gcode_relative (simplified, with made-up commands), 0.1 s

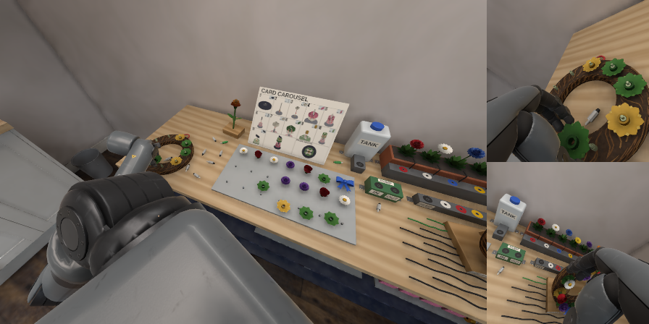R 520 -312 420, 0 0 -100, 100 0 0, 96, tips 17 -13 122, 29 106 123, 6 107 125, -18 107 121. L 163 684 94, 0 1 -100, -43 -90 -1, 50, tips 17 -12 124, 26 -78 125, 6 -80 124, -13 -41 61. Base. Head 45 50. Camera 104 55 648, 46 46 -76, 71 -71 0

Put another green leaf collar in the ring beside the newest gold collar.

T2 G91 G1 X2.1 Y-0.2 Z-9.4 A-0.3 B0.4 C0.3 S35.4
